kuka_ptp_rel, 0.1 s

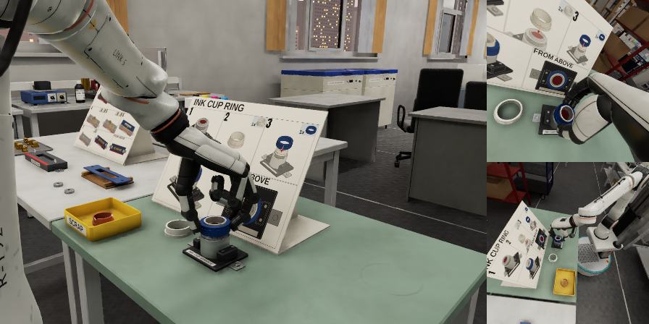R joints -30 0 110 -60 71 67, 560 157 73, 1 1 -100, 78 -62 0, 49, tips 20 30 176, 33 101 178, 9 101 178, -14 61 79, -31 59 72. Torso joints 296. Camera -11 -232 371, 84 48 -26, 50 -87 1

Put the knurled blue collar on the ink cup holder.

PTP_REL {A1 -0.46, A2 3.89, A3 -4.70, A4 -2.16, A5 9.30, A6 4.37}
GRIP(34.5)
